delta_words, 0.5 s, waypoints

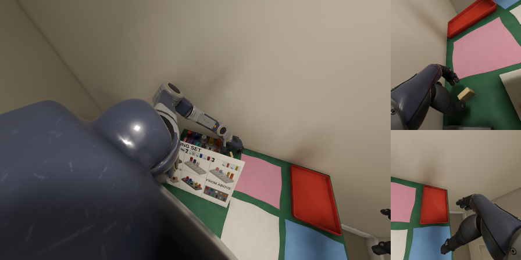R 484 423 0, 0 100 0, 79 0 62, 96, tips 15 -12 123, 21 106 124, 4 106 125, -13 107 122, -28 104 102. L 231 724 389, 0 100 -1, -100 0 8, 45, tips 15 -17 124, 23 -77 125, 6 -78 125, -10 -40 66, -22 -39 59. Base. Head 52 52. Camera 799, 0 79 61, 100 0 0

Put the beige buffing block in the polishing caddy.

R right 0 L right 1 down 1 near 1 tipnear 2 ccw 4 close 15t500489499i500507500m500507500r500500498l501500498 B500500500
